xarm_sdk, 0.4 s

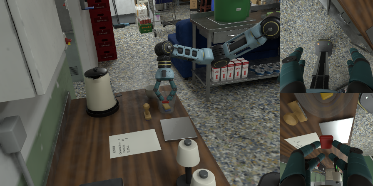R 420 -573 134, 40 23 -89, -50 86 0, 28, tips 18 -22 131, 19 22 131, -19 13 129, -19 -12 129. L 406 -67 321, 0 0 -100, 0 -100 0, 112, tips 19 66 131, 19 -66 131, -19 -66 131, -19 66 131. Camera 1254 -21 690, -68 -57 -46, -60 80 -10
right.set_servo_cartesian([419.8, -572.8, 134.2, -179.7, 27.4, -149.5])
right.set_gripper_position(210)
right.move_thumb(18.1, -21.6, 130.7)
right.move_index(18.6, 22.2, 131.0)
right.move_middle(-18.6, 13.3, 128.7)
right.move_ring(-18.6, -11.7, 129.1)
left.set_servo_cartesian([406.0, -67.4, 321.5, -179.9, 0.2, 0.0])
left.set_gripper_position(850)
left.move_thumb(18.6, 66.1, 131.0)
left.move_index(18.6, -66.1, 131.0)
left.move_middle(-18.6, -66.1, 131.0)
left.move_ring(-18.6, 66.2, 131.0)

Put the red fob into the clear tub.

right.set_servo_cartesian([341.0, -621.7, 132.3, -180.1, 25.8, -149.7])
right.set_gripper_position(98)
right.move_thumb(18.1, -17.3, 129.6)
right.move_index(18.6, 13.1, 128.8)
right.move_middle(-18.6, 13.0, 128.6)
right.move_ring(-18.6, -11.6, 129.1)
left.set_servo_cartesian([406.1, -67.2, 321.4, -179.9, 0.1, 0.0])
